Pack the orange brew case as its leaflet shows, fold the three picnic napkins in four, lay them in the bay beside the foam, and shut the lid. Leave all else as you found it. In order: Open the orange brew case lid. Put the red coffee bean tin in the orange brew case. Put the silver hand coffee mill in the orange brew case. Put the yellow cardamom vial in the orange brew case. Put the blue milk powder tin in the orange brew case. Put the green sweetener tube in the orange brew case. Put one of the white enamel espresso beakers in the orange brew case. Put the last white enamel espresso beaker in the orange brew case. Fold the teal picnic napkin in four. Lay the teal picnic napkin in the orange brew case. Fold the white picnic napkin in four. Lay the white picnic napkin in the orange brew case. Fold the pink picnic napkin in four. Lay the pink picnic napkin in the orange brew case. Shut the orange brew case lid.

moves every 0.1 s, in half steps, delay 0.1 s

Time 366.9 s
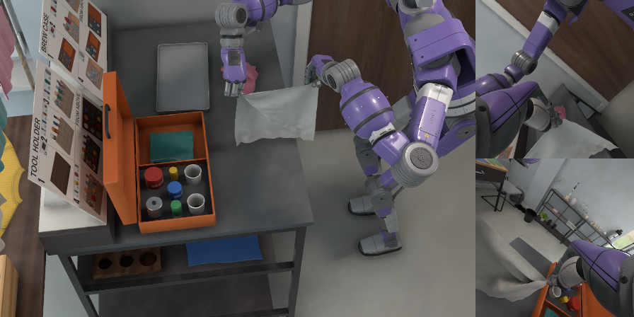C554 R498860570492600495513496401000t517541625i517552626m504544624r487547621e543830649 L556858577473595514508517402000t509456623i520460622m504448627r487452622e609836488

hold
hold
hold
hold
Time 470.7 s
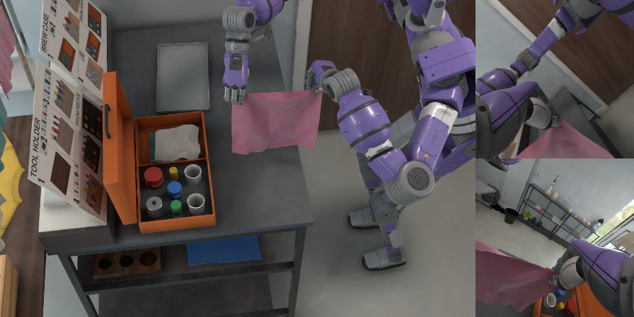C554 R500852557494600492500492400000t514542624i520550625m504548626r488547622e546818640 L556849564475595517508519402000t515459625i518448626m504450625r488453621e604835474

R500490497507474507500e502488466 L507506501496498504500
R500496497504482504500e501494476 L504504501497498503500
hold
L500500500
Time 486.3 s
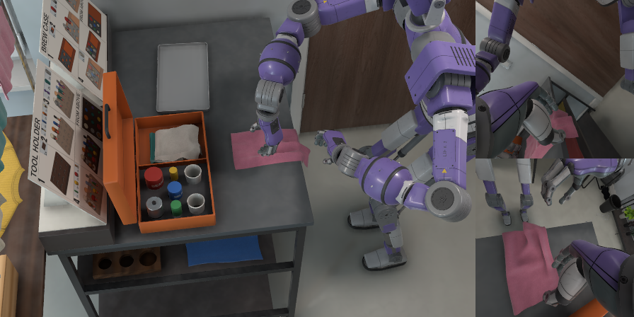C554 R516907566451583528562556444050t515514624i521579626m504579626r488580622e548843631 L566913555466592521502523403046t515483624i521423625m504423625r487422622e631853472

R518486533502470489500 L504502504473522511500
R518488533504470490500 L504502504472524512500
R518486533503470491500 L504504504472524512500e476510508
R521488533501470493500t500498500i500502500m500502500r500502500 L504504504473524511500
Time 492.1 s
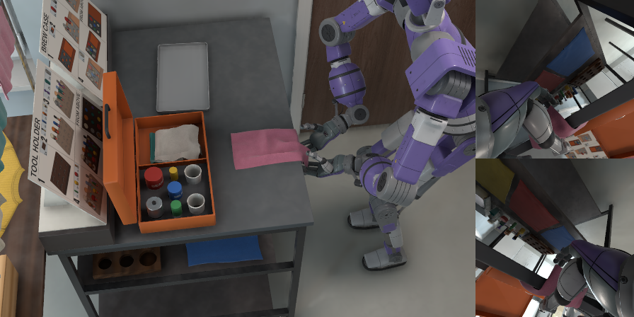C554 R548937589418458461465591476077t515501625i521593626m504594626r488595622e579884661 L551937566411458516540409486077t515499624i521407625m504407625r487406622e609885504

R511474500503500494500t500503500m500496500r500497500 L510474501498500493500t500496500i500504500m500504500r500503500
R514478500504500493500t500503500m500495500r500496500 L514476502498500490500t500496500m500502500r500506500
R517482499505500489500t500503500i500496500m500495501r500496500 L516482504498500487500t500491500i500505500m500503500
R516486501508500486500i500496500m500495500 L514486505498500484500t500498500i500503500m500504500
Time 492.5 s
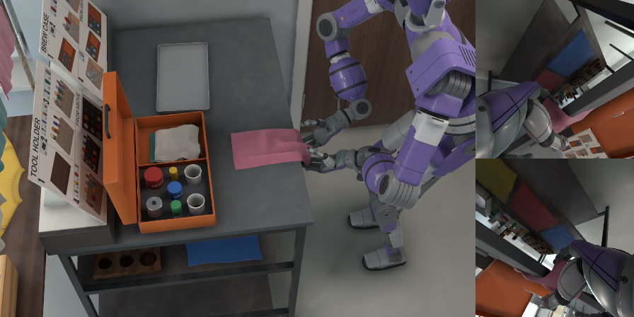C554 R550932589416463460470593478069t515505625i521590626m504589625r488590622e578882664 L553932566408463517535407487067t515493624i521412625m504410625r487412622e610882500

R510492501i500496500m500496500r500496500 L510492504i500503500m500505500r500502500
R503496500501500496500t500500499i499500500m500499500r500495500 Lt500496500i500503500m500502500r500504500
Rt500507500i500497500m500498500r500495500 Lt500502500i500501500m500502500r500501500
R500500500t500499500i500501500m500499500r500499500
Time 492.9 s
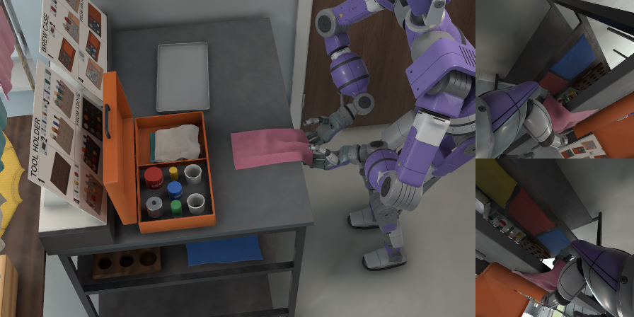C554 R552931589414470459476595481063t515508624i521586626m504585626r488584622e577881666 L554931567406469517529405487058t515488625i521416626m504414625r487416622e611881498

Rt500507500i500495500m500496500r500496500 Li500499500
Rt500498500i500499500m499500500r500502500
Ri500499500m500501500
L501500501
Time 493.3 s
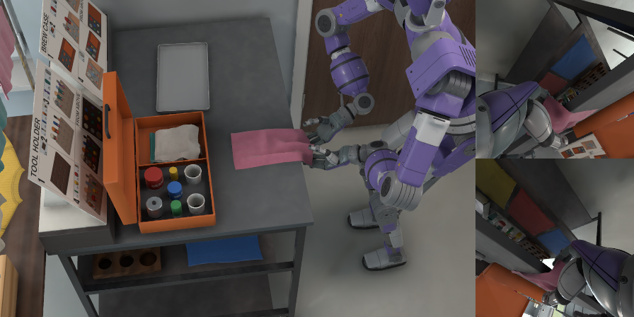C554 R552931589414470459476595481056t515511625i521583626m504583626r488582622e577881666 L554931567407469517529405487061t515491624i521416626m504415625r487415622e611881498

R503500500t500499500
hold
R500500500
hold
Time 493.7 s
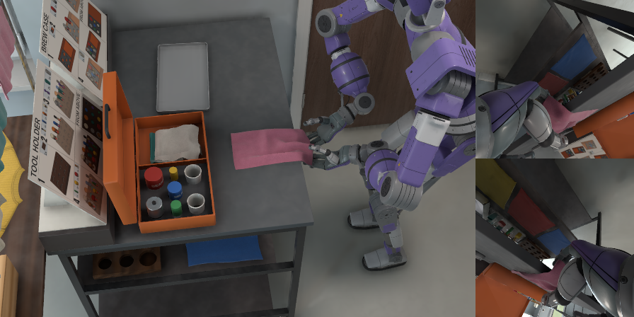C554 R552931589414470459476595481060t515509625i521584626m504585626r488584622e577881666 L554931567407469517529405487061t515491624i521416626m504415625r487415622e611881498

R501496499503500497500r500496500 L503496500498500496500t500499500r500504500
R508490500504500490500t500506500i500497500m500498500r500495500 L509490503497500489500t500494500i500503500m500502500r500505500
R511484500507500484500t500502500i500499500r500498500 L510484504497500480500t500498500i500502500r500502500
R510482498509500481500t500504500i500495500m500495500r500497500 L510482504496500477500t500495500i500504500m500505500r500503500e488480483
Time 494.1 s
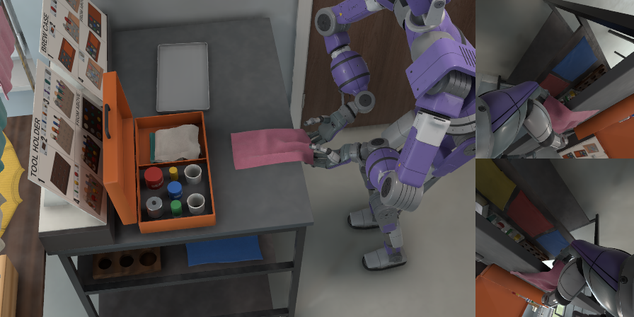C554 R553930589412476458482597483055t515513625i521582626m504583626r488581622e577880667 L556929567404476517522403489056t515488625i521417626m504417625r487419622e611880497

R507478496511500477500t500504500i500495500m500495500r500495500 L507478504495500476500t500496500i500505500m500505500r500505500
R503478497512500476500m500495500e478474506 L503478503495500473500i500505500m500505500
R500476497512500473500t500504500i500495500m500495500r500494500e473472505 L500476503493500472500t500496500i500505500m500505500r500506500
R500480497512500476500t500504500i500494500m500495500e476474502 L497480503495500473500t500496500i500506500m500505500
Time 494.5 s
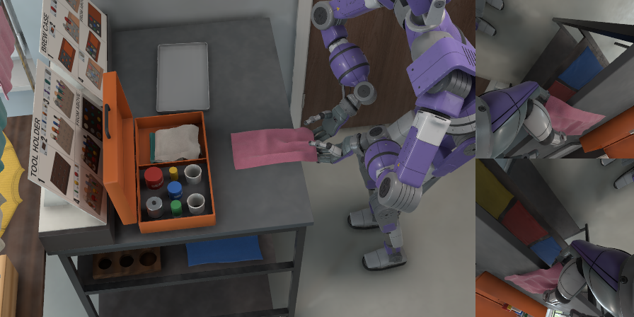C554 R554926588410495457499600492046t515516625i521577626m504578626r488576622e572875669 L557926568402495518503400492047t515484625i521423626m504422625r487424622e607875494

R498482496512500476500t500504500i500494500m500495500r500494500 L497482503495500473500t500496500i500506500m500505500r500506500
R497484497511500477500t500504500i500494500m500494500 L494484503496500475500t500496500i500506500m500505500
R497490497508500480500t500505500i500496500m500494500r500496500 L497490503496500477500t500496500i500505500m500505500r500504500
R499494499507500484500t500505500i500497500 L499494501498500484500t500496500m500504500
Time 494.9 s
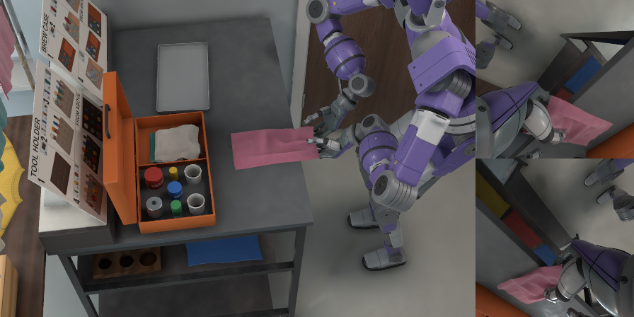C554 R554924588411513457515599499034t516521625i521570626m504571626r488570622e568870669 L556923568403514518485401495035t515479625i521430626m504429625r487430622e603871492

R499498499t500502499i500498499m500499499r500497500 L499498501498500493500t500499500m499500500r500502500
Rt500508498i500493499m500497499r500493500 Lt500493499i500505499m500501500r500506500
Rt499502500i501500500m499500500r500500499 L500500500499500499500t500498500i500500499m500501500r500500499
Ri500501500 L500500500t500495499i500503499r500503500
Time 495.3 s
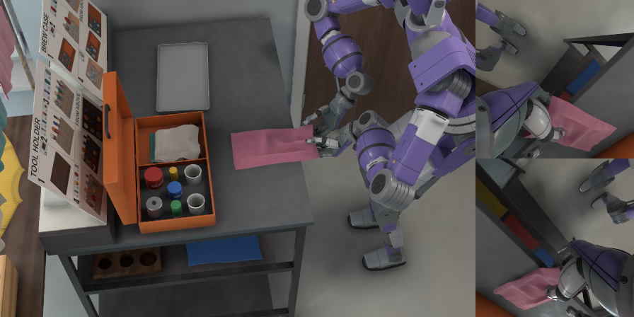C554 R554923587411517458519598501024t515527623i521565625m504567625r488565622e567869669 L556923569403517518482402496027t515474624i521434625m504431625r487435622e602871493

Rr500504500 Lt500501500i500498500r500497500
Rt500499500
R500500500501500499500m501500500 Lr500497500
hold
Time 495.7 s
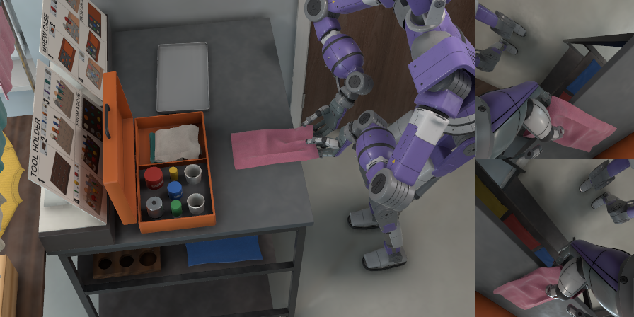C554 R554924587411518458519598501027t515526624i521568625m504568625r488569622e567869669 L556923569403518518482402497028t515475624i521432625m504431625r487432622e602871493

R500500500500500500500t500501500m500499500r500498500 Lt500500501m500501500r500502500
Rt500505500i500496500m500495500r500494500 Lt500496500i500503500m500505500r500506500
R503502500 L500502500t500495500
R503504500t500504500m500495500r500494500 L503504500t500494499i500503500m500505500r500506500
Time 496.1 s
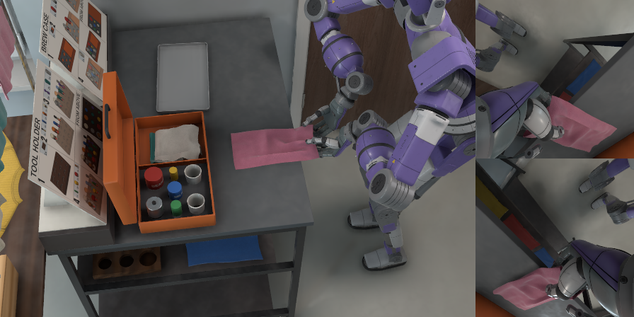C554 R554924587411518458519598501021t515529624i521565625m504565625r488564622e567870669 L556923569403518518482402497023t515472624i521434625m504435625r487436622e602871493

R501506499t500504500i500496500m500495500r500494500 L503506500t500495500i500503500m500505500r500506500
R500506500i500496500m500495500r500494500 L501506501i500503500m500505500r500506500
R501506501t500504500i500496500m500495500r500494500 L500506500t500497500i500503500m500505500r500506500
R501508501t500504500i500496500m500495500r500494500 L500506500t500496500i500503500m500505500r500506500
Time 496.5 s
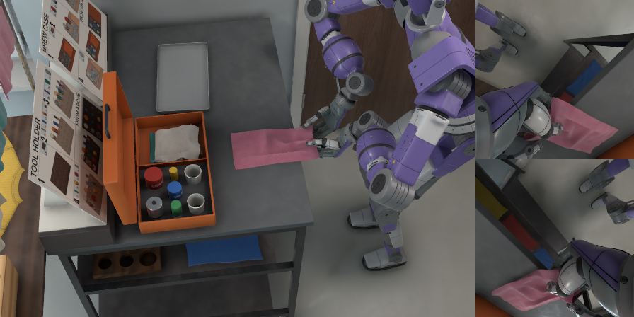C554 R554925587411518458519598501012t515533624i521561625m504559625r488557622e568870669 L556925569403517518482402497013t515467624i521438625m504441625r487443622e602871493

R500508500t500504500i500496500m500495500r500494500 L501508499t500496500i500503500m500505500r500506500
R501506499t500504500i500496500m500495500r500494499 L501506501t500496500i500504500m500505500r500506499
Rt500504500i500496500m500495500r500494499 L501504501t500496500m500505500r500506499
R501502501t500504500i500496500m500494500r500495500 Lt500496500i500504500m500505500
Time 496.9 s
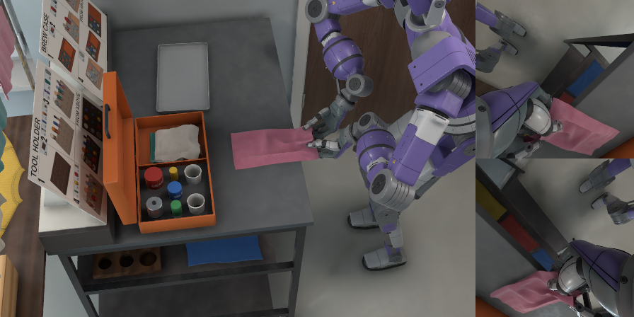C554 R555926587411518458519598501002t515538624i521556625m504553626r488550621e568871668 L557926569403517518482402496004t515463624i521442625m504447625r487450621e602872493

Rt500504500i500495500m500494500 L501502499t500496500i500504500m500505500r500503500
Rt500505500i500495500m500495500 Lt499496500i500504500m500505500
Rt500506500i500494500 Lt499494500i500505500
Rt500508500i500494499m500497499 Lt500493499i500505500
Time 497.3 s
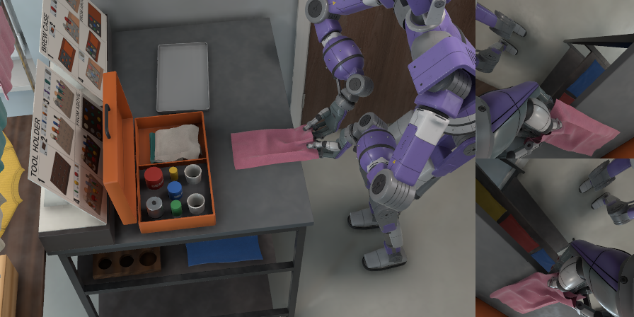C554 R555926587411518458519598501000t515539626i521553626m504549627r488547622e568871668 L557926569403518518482402496000t515461625i521445626m504451626r487453621e602872493

Rt500508497m500496498 Lt500492499i500506500
Rt501516495i499491497m501494497 Lt500497499i500507499
Rt501524492i498486495m501493496 Lt500495498i499504498m500504498
R500498500t501525491i498486494m501493496 L500496500t501487496i499508497m501506497
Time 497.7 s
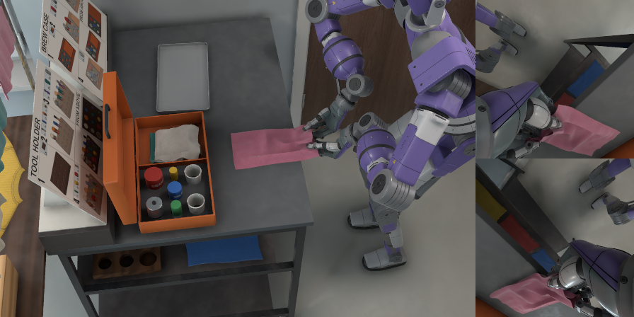C554 R555926587411518458519598501000t515540626i521552626m504549627r488547622e568871668 L557926569403518518482402497000t515462626i521449626m503452626r487453621e602872493

R497478500500500497500 L499478501501500496500t501479493i499510496m501507497
R493454499500500492500 L497454500503498491500t502476491i499511495m501507496
R486440498501502490500 L487440499503498491500t502476491
R479440496501502490500 L480440498501500490500t502475491
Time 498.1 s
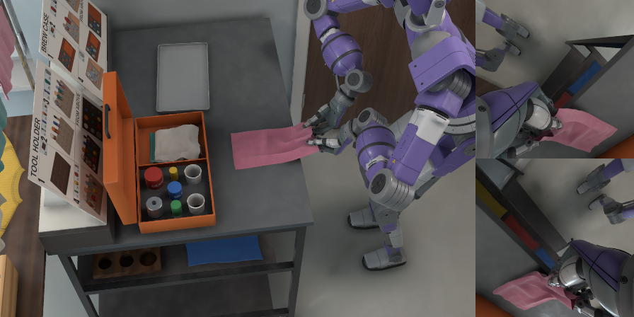C554 R553919587412522458523597501000t515541626i519553626m503549627r488547622e566867670 L556918569404522518477403495000t515462626i522449626m504452626r487453621e600868491

R474442495501500490500 L474442498501500490500
R472440495501500490500 L473440497501500490500
R470444497503500491500 L470444497501498490500
R469444498503502491500 L467444497501498490500
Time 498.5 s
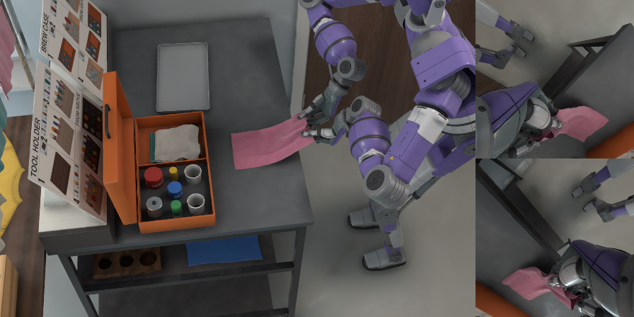C554 R548907587414528459530595503000t515541626i519553626m503549627r488547622e561858671 L551907568406529518470405494000t515461626i522449626m504452626r487453621e595861490

R469448498501502490500 L467448500500500492500
R467448497501502490500 L467448500500500492500
R477466498503500494500 L477466501
R490486499 L490486499500498497500
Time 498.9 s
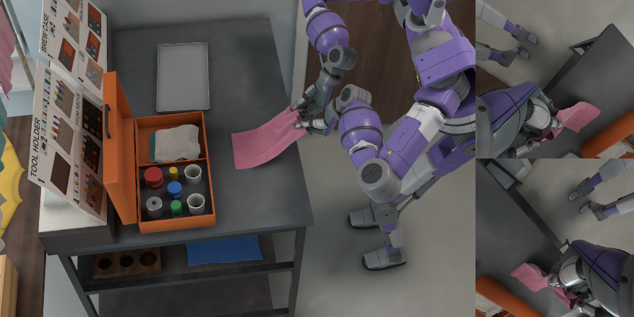C554 R542897586415534460536593504000t515541626i519553626m503549627r488547622e557850671 L545897568408534518465407494000t515461626i522449626m504452626r487453621e590854490

R500498500500500500500
R500500500
hold
hold
hold
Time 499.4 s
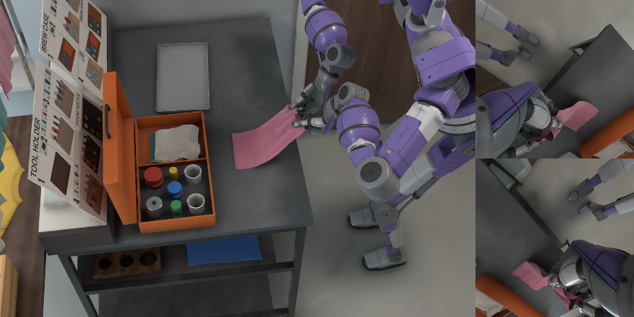C554 R542897586415534460536593504000t515541626i519553626m503549627r488547622e557850671 L545897568408534517464407494000t515461626i522449626m504452626r487453621e589854490

R473464499501500493500 L473464499501500493500
R446426499502502486500 L445428498501500487500
R431406498504502484500 L431406498501498484500
R432408497502502483500e480420498 L432408499501498482500
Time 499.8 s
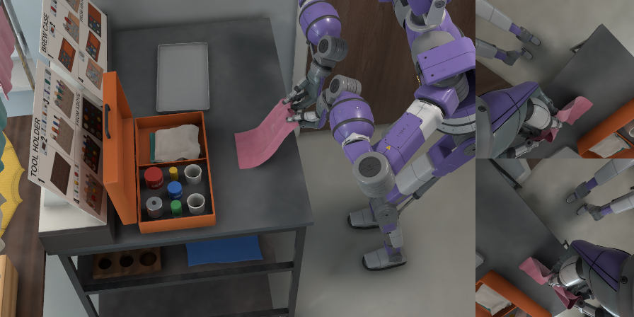C554 R533886586418541461543590505000t515541626i519553626m503549627r488547622e554840672 L536886567410541516458410493000t515461626i522449626m504452626r487453621e584845490

R440414496501502484500e484432496 L439414501502498483500e464436515
R448422497501502487500 L448422500502498489500
R449428499501502490500 L450428500503498491500
R449430499501502490500 L450432500502498489500
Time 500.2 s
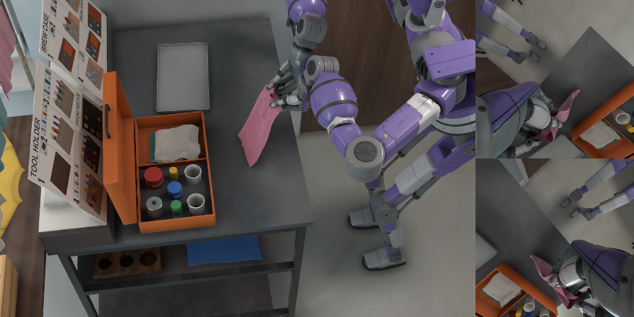C554 R522869586422550463552586505000t515541626i519553626m503549627r488547622e552828671 L524869567414549516449414491000t515461626i522449626m504452626r487453621e577834494

R452432499501504490500 L449432499502496489500
R453432500501504490500 L452430499503496491500
R466440501 L466440501500498494500
R479446502500500497500 L479446502500500497500
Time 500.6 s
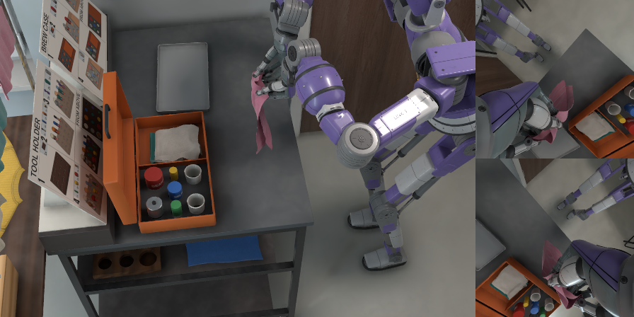C554 R513856586424555464557582504000t515541626i519553626m503549627r488547622e550821668 L515856567418555515443418489000t515461626i522449626m504452626r487453621e573826498

R487452502500500497500 L487452505500500497500
R487452502 L487452502
R486452503503500497500 L487452505499500499500
R489456503 L489456503499500499500
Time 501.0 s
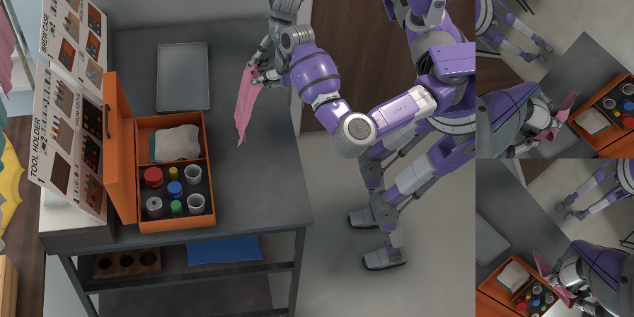C554 R510846586426557464559581505000t515541626i519553626m503549627r488547622e550816666 L513846568419556515442419490000t515461626i522449626m504452626r487453621e570821502

R493470502 L493470502500500497500
L497488500
hold
hold
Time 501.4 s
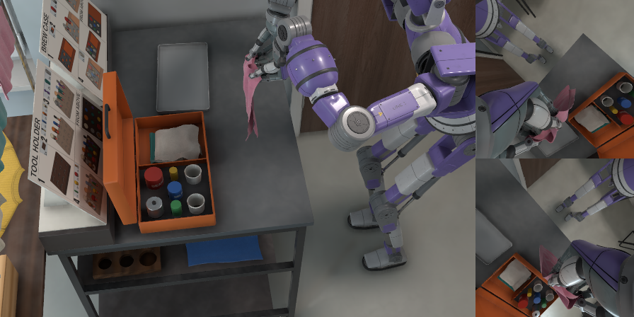C554 R509842586426557465559580505000t515541626i519553626m503549627r488547622e550814665 L512842568420558515441420490000t515461626i522449626m504452626r487453621e569819503

hold
hold
hold
hold
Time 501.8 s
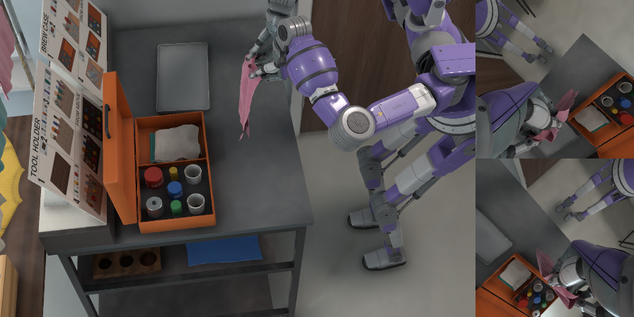C554 R509842586426557465559580505000t515541626i519553626m503549627r488547622e550814665 L512842568420557515441420490000t515461626i522449626m504452626r487453621e569819503

hold
hold
hold
hold
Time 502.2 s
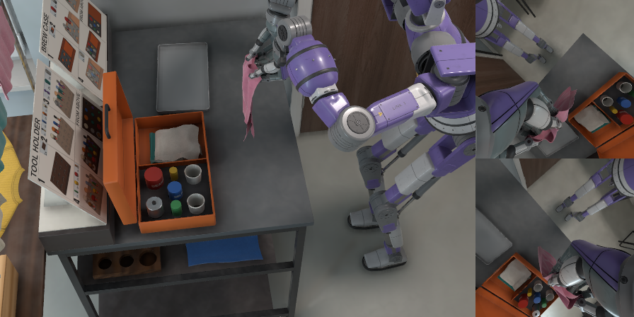C554 R509842586426557465559580505000t515541626i519553626m503549627r488547622e550814665 L512842568420557515441420490000t515461626i522449626m504452626r487453621e569819503

hold
hold
hold
hold
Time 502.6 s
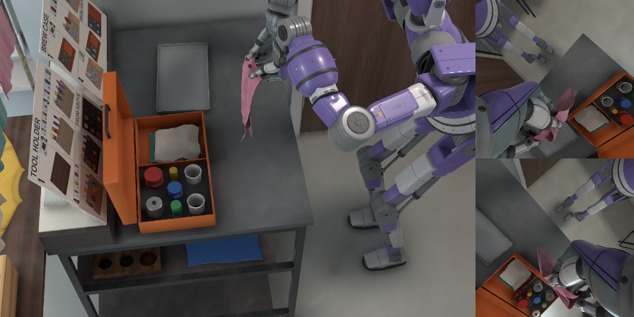C554 R509842586426557465559580505000t515541626i519553626m503549627r488547622e550814665 L512842568420557515441420490000t515461626i522449626m504452626r487453621e569819503

hold
hold
hold
hold
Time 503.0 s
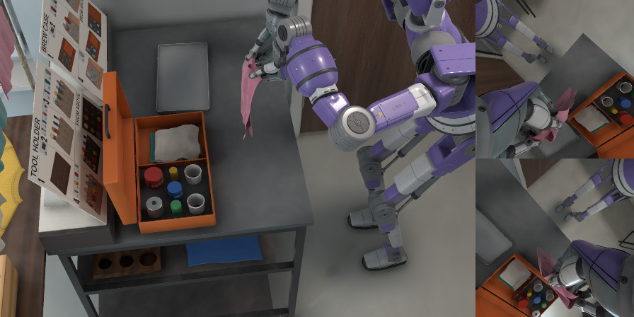C554 R509842586426557465559580505000t515541626i519553626m503549627r488547622e550814665 L512842568420557515441420490000t515461626i522449626m504452626r487453621e569819503

hold
hold
B502500500
B510499500
B524497500
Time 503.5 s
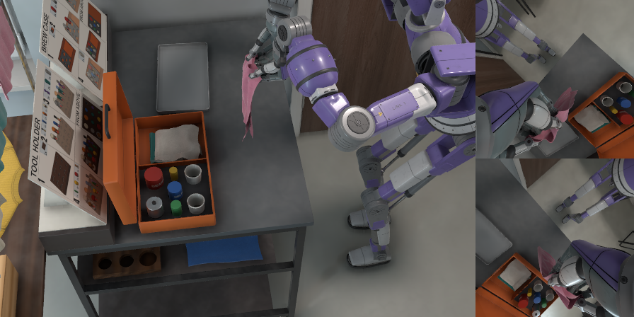C554 R509842586426557465559580505000t515541626i519553626m503549627r488547622e549814665 L512842568419557515441420490000t515461626i522449626m504452626r487453621e568819503

R493502502500500497500 B539495500
B551494500
B559493500
B563493500
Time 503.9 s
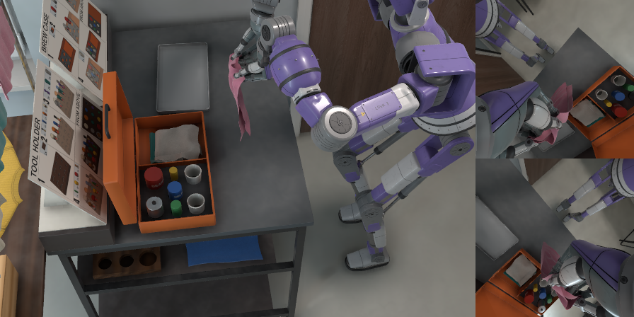C554 R492842587426558465560580505000t515541626i519553626m503549627r488547622e529814665 L495842568419557515441420490000t515461626i522449626m504452626r487453621e549819503

B560493500
B553494500
B544495500
B531497500
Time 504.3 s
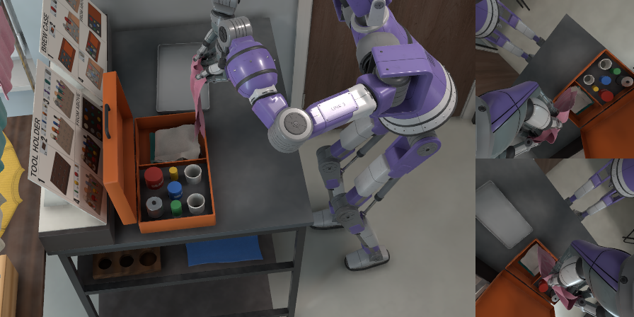C554 R467842586427558465560580505000t515541626i519553626m503549627r488547622e506814665 L470842568420558515441420490000t515461626i522449626m504452626r487453621e526819503

R504498498 B516498500
hold
hold
hold
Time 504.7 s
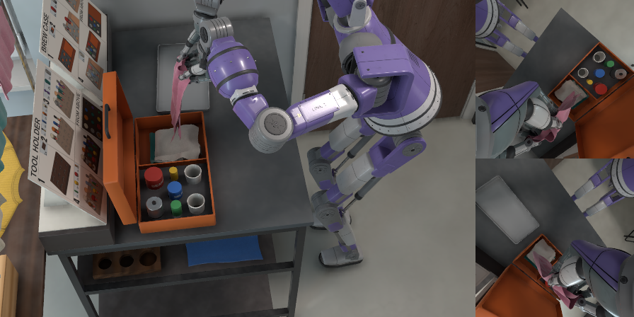C554 R461842586426558465560580505000t515541626i519553626m503549627r488547622e502814664 L464842568420558515441420490000t515461626i522449626m504452626r487453621e522819503

hold
hold
hold
hold
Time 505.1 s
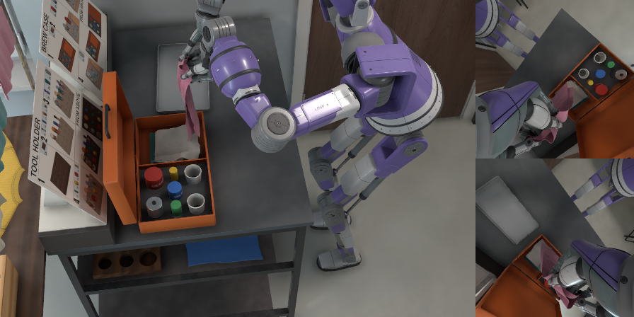C554 R461842586426558465560580505000t515541626i519553626m503549627r488547622e502814664 L464842568420557515441420490000t515461626i522449626m504452626r487453621e522819503

hold
hold
hold
hold
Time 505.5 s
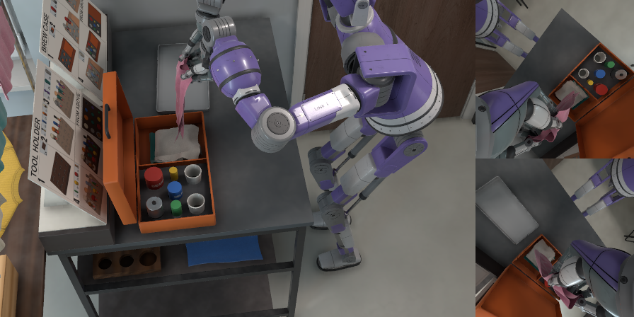C554 R461842586426558465560580505000t515541626i519553626m503549627r488547622e502814664 L464842568420557515441420490000t515461626i522449626m504452626r487453621e522819503

hold
hold
hold
hold
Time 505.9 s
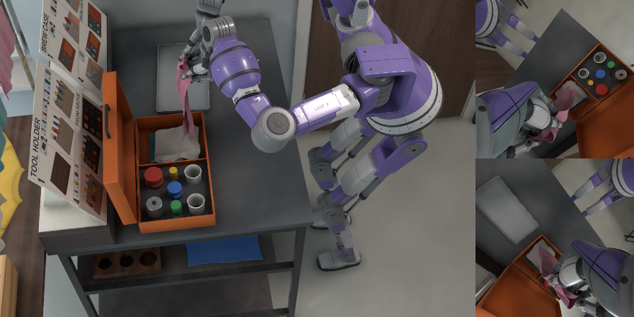C554 R461842586426558465560580505000t515541626i519553626m503549627r488547622e502814664 L464842568420557515441420490000t515461626i522449626m504452626r487453621e522819503

hold
hold
hold
hold
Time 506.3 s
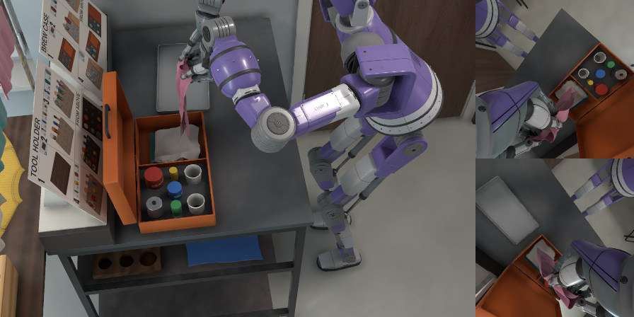C554 R461842586426558465560580505000t515541626i519553626m503549627r488547622e502814664 L464842568420557515441420490000t515461626i522449626m504452626r487453621e522819503

hold
hold
hold
hold
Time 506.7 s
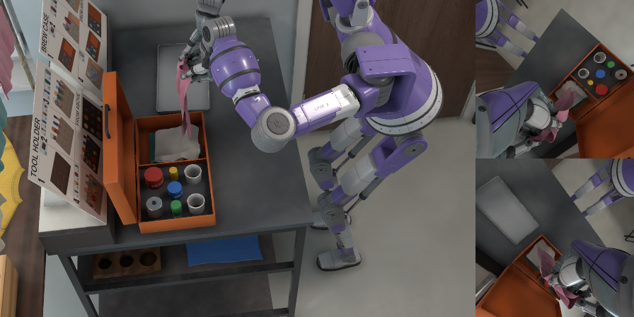C554 R461842586426558465560580505000t515541626i519553626m503549627r488547622e502814664 L464842568420557515441420490000t515461626i522449626m504452626r487453621e522819503

hold
hold
hold
hold
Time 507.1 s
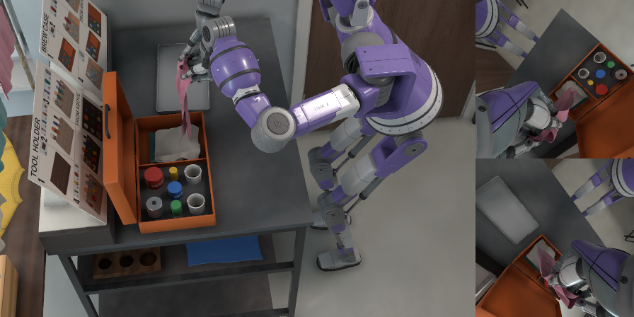C554 R461842586426558465560580505000t515541626i519553626m503549627r488547622e502814664 L464842568420557515441420490000t515461626i522449626m504452626r487453621e522819503

hold
hold
R517524502 L516524501
R531546505 L528550502
R536558506 L534560502
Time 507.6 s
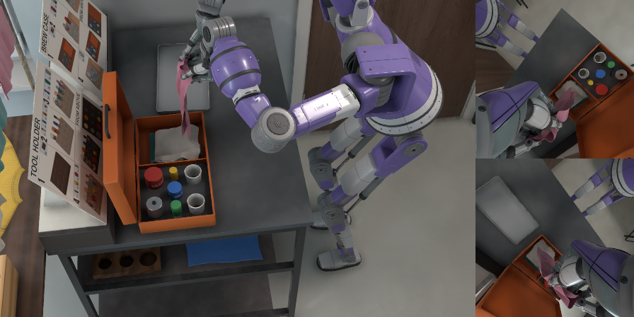C554 R464845586426558465560580505000t515541626i519553626m503549627r488547622e503817666 L466845568420558515441420490000t515461626i522449626m504452626r487453621e523822501

R527552503 L528552502
R513548501500500500500 L513546501
R497542500 L497542500
R483542498 L483542498
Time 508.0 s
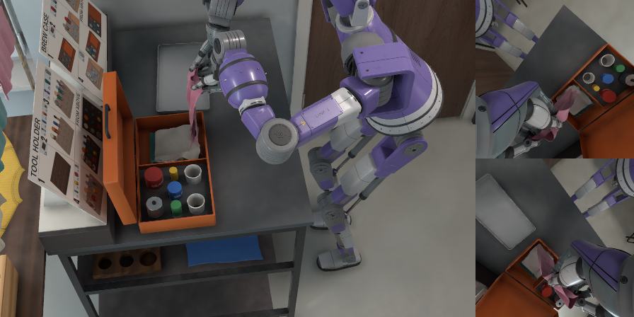C554 R468856587426557465560580505000t515541626i519553626m503549627r488547622e503822669 L470856568419557515441420490000t515461626i522449626m504452626r487453621e524827499

R472540498 L473540497
R462540494 L460540496
R450538495 L450538495
R443540493 L445540492
